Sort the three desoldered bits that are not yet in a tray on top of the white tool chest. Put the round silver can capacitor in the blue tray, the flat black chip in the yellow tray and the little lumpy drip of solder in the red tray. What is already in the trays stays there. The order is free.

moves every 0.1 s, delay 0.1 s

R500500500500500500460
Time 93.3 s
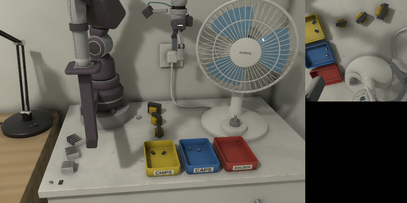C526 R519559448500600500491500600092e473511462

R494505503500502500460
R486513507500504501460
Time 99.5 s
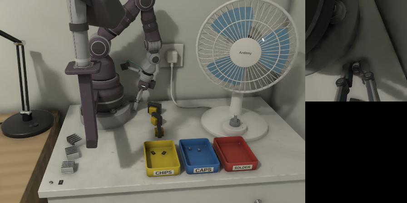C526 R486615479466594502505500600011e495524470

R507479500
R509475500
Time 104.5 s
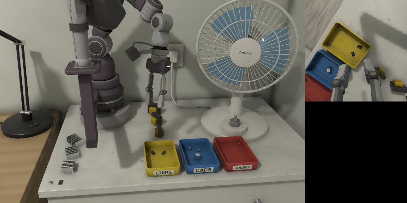C526 R500578416492598483419504558022e481514459

R441484512509519487500
R443486508509522483500e438498511
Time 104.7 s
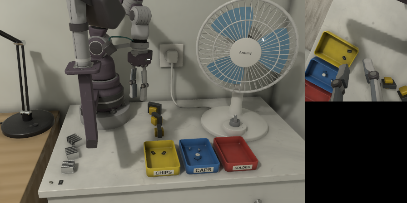C526 R490574419497599488425506566022e470510461

R444487501508525480500
R447489494507526480500
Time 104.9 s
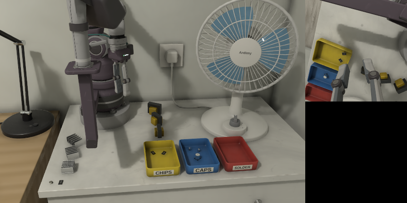C526 R480572420508599493436510576022e458509462

R453494487506523484500
R459499482505520488500e490503491
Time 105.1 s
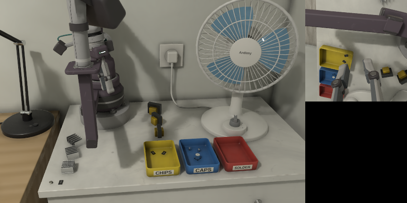C526 R470570419520598496451514586022e450510465

R462503479504517491500e485506483
R464510474504515493500e475512475
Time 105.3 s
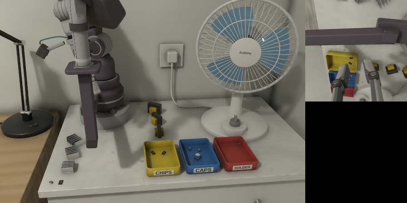C526 R463570415527596496462514592022e448511464

R464518470505514494500e472518467
R466526465506513496500
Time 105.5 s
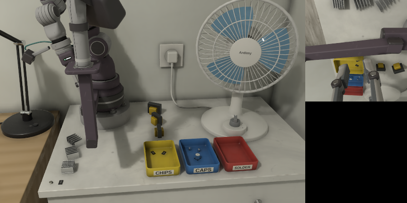C526 R457571411531595496471514595022e444512460

R467533461507513497500
R470539460507511498500
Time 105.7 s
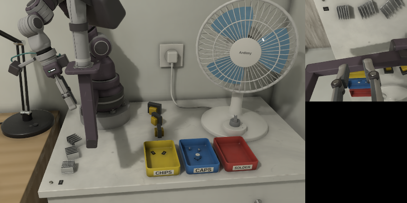C526 R451576404535594497479511597022e439516453

R473544460506510499500
R479549463505508500500
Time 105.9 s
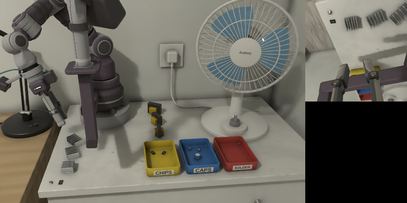C526 R446583397537593499486506599022e436522444

R485552467504507500500
R493550475503505500500
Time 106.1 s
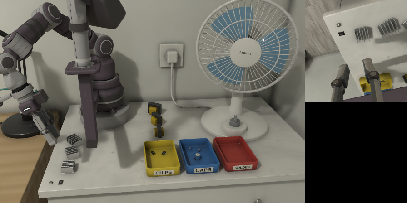C526 R442592391538593501491503600022e436531435

R500544484
R504531491501502501500
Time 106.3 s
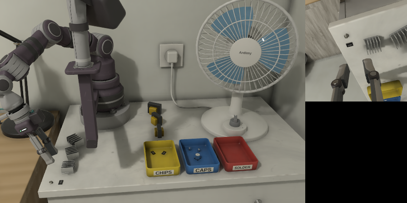C526 R441602387538592502493500600022e436540429

R503516496500501501500
R501505498
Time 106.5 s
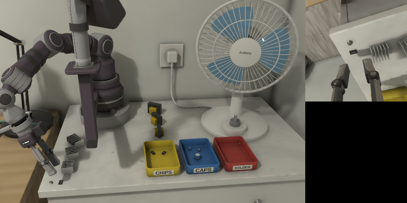C526 R442607386538593503494500600022e437545426

hold
hold
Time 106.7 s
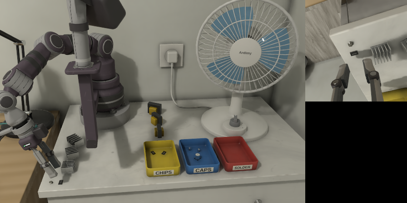C526 R442608385538593502494500600022e438546426

hold
hold
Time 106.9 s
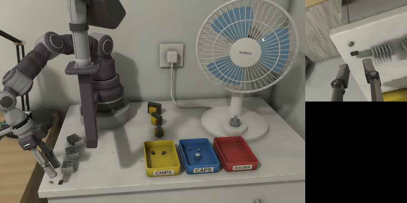C526 R442608385538593502494500600022e438546426

R502506500
R504512500
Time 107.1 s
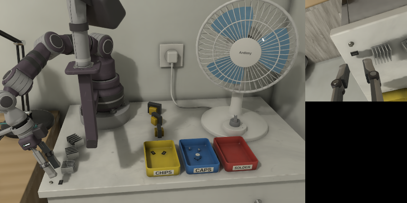C526 R442608385537593502494500600022e438546426

R507516500
R507517500
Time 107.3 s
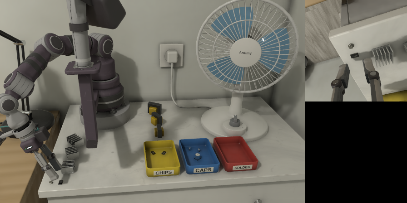C526 R443610385537593502494500600022e438547425

R506514500
R504511500
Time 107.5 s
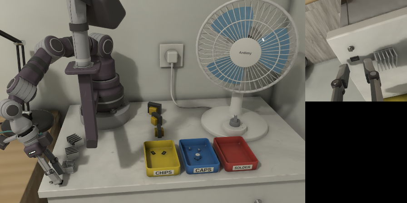C526 R444613385538593502494500600022e438549425

R502506500
R501503500
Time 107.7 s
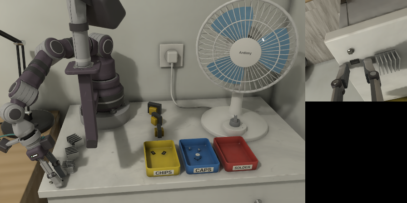C526 R445615385537593502494500600022e438550425

R501501500
hold
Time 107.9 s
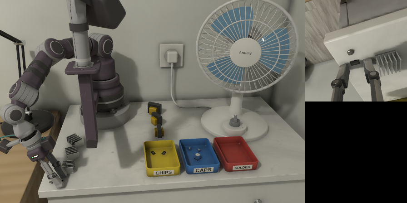C526 R445615385537593502494500600022e438550425

R501501500500500500490
R500501500500500500490
